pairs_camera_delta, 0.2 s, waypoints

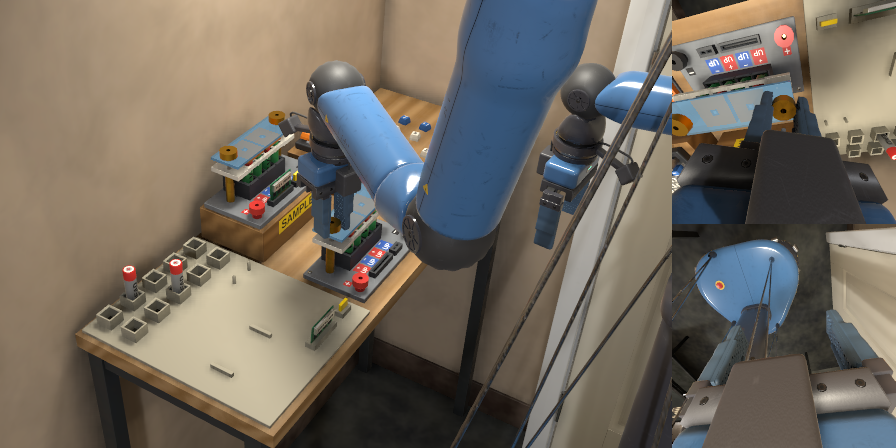R 338 -3 1326, -3 80 60, 58 -47 67, 94. L -6 -1 1301, -3 80 60, -80 34 -49, 27. Base. Camera 876, 3 -80 -60

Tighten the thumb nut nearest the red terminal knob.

L: position x=+0 y=-1 z=+0 rotation rx=-0.1 ry=+1.6 rz=+1.2 grip=-6
